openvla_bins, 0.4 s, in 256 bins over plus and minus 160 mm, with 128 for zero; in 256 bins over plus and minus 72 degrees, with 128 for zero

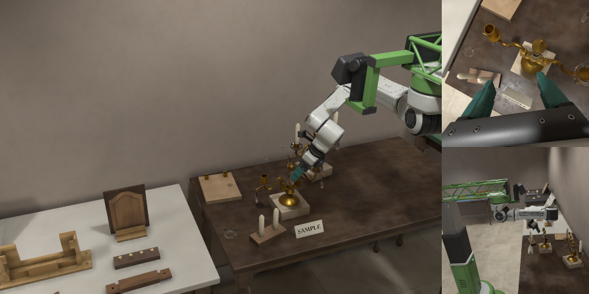R 304 99 1689, -37 65 66, 60 -38 71, 74. Base. Camera 1947, -3 -87 -49

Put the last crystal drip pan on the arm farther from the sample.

60 152 97 129 120 123 200 128 128 128
